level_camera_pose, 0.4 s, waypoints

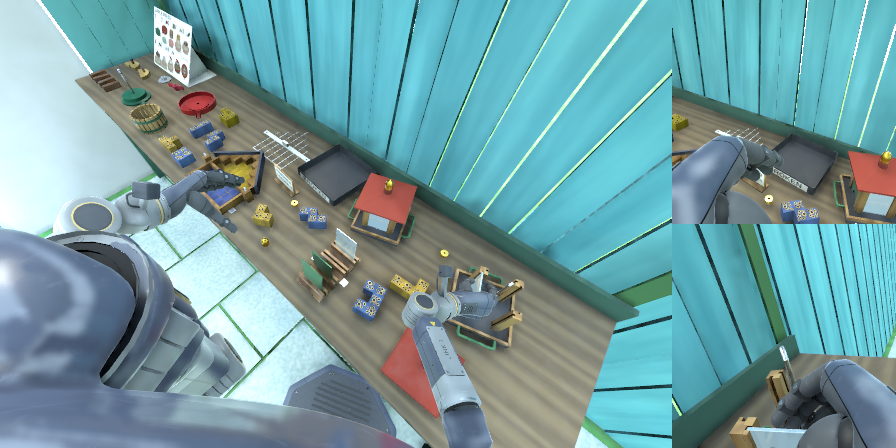R 394 699 278, 49 54 69, 86 -20 -46, 17, tips 14 30 124, 21 62 125, 4 62 125, -12 63 122, -28 77 109. L -215 444 357, 67 73 14, 5 14 -99, 96, tips 15 12 123, 21 -106 124, 4 -106 125, -13 -107 122, -28 -104 102. Base. Head 19 56. Camera 1651, 0 83 56, 100 0 0
R599675320549554569586480454017t500500500i500500500m500500500r500500500l500500500 L446611339567573514505514401096t500500500i500500500m500500500r500500500l500500500 B500500500 E500500

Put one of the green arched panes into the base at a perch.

R589658321537555575593482467017m501500499
